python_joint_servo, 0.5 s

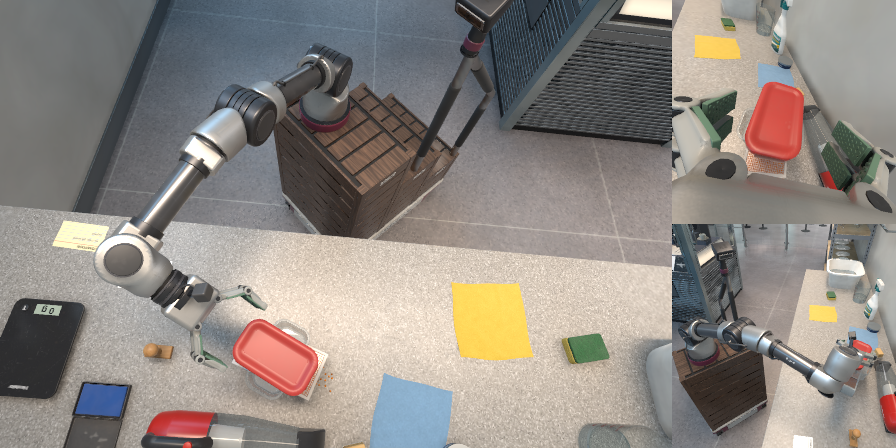R joints -21 59 36 -122 -86 -94, 902 420 257, -27 80 -53, 94 33 1, 112. Camera 855 558 971, -31 -26 -92, -75 65 7
arm.servo_j([-0.358, 1.030, 0.624, -2.131, -1.498, -1.641])
arm.gripper.move(0.112)

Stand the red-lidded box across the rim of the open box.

arm.servo_j([-0.308, 1.040, 0.556, -2.129, -1.568, -1.623])
